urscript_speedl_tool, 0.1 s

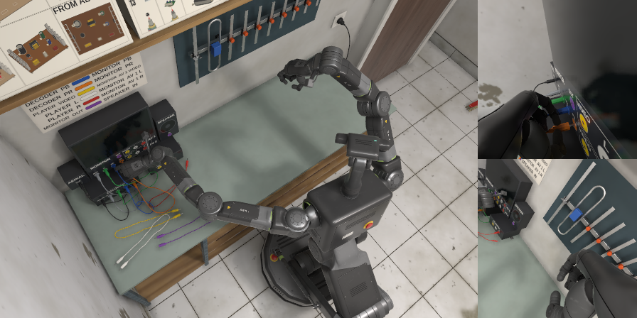R 257 1077 848, 0 100 0, -83 0 55, 8, tips 18 31 106, 18 64 108, 7 43 74, -10 40 66, -22 39 60. L -414 1465 674, -50 83 26, 75 26 61, 0, tips 16 -35 106, 21 -56 109, 6 -44 63, -10 -43 57, -21 -42 51. Base. Camera 1604, 6 89 45, 100 -6 0

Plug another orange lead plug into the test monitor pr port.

speedl(in_tool([0.000, 0.000, 0.000, 0.00, 0.00, 0.00]), a=5) # right
rq_move(233) # right
set_thumb([0.000, 0.000, 0.000]) # right
set_index([0.000, 0.000, 0.000]) # right
set_middle([0.000, 0.000, 0.000]) # right
set_ring([0.000, 0.000, 0.000]) # right
set_little([0.000, 0.000, 0.000]) # right
speedl(in_tool([0.033, 0.017, 0.011, 0.00, 0.00, 0.00]), a=5) # left
rq_move(255) # left
set_thumb([0.000, 0.000, 0.000]) # left
set_index([0.000, 0.000, 0.000]) # left
set_middle([0.000, 0.000, 0.000]) # left
set_ring([0.000, 0.000, 0.000]) # left
set_little([0.000, 0.000, 0.000]) # left
set_base([0.000, 0.000, 0.00])
